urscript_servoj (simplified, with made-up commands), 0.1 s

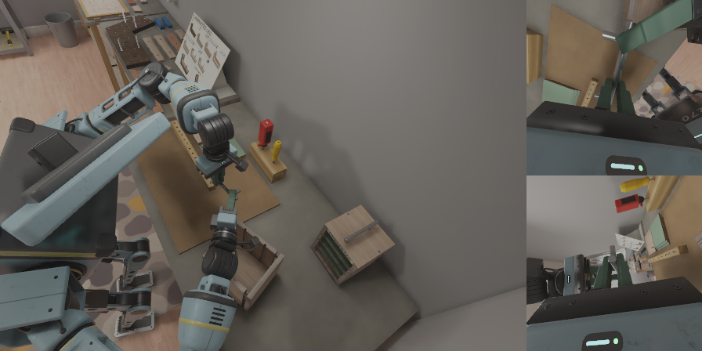R joints 114 53 -77 119 120 -10 58, 528 -43 257, 34 94 -2, -1 -1 -100, 11. L joints 155 13 -95 82 120 -96 10, 494 17 263, 0 0 -100, -87 -49 0, 11. Torso joints 298. Base. Camera 431 -471 944, 24 56 -79, 96 -26 11
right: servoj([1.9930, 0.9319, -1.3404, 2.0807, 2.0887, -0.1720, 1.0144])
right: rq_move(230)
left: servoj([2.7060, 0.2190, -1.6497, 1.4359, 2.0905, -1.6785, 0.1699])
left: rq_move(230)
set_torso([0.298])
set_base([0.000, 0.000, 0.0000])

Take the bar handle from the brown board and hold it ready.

right: servoj([1.9952, 0.9325, -1.3430, 2.0812, 2.0872, -0.1725, 1.0152])
right: rq_move(255)
left: servoj([2.7072, 0.2189, -1.6487, 1.4344, 2.0909, -1.6792, 0.1697])
left: rq_move(255)
set_base([0.000, 0.000, 0.0001])
